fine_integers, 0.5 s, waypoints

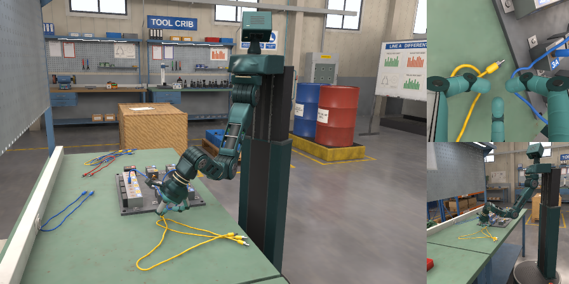R 536 -3 890, -20 -51 -84, -96 -7 27, 24, tips 0 -20 136, 18 10 136, -17 10 136. Base. Camera 1268 820 1414, -74 -63 -24, -65 76 2
53582,-288,88994,19553,-16884,2526,2366,0,-1990,13595,1785,1031,13649,-1720,993,13624,0,0,0

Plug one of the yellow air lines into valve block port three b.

53835,-3683,86458,19536,-17030,2479,2388,0,-1959,13552,1819,993,13642,-1723,979,13593,0,0,2
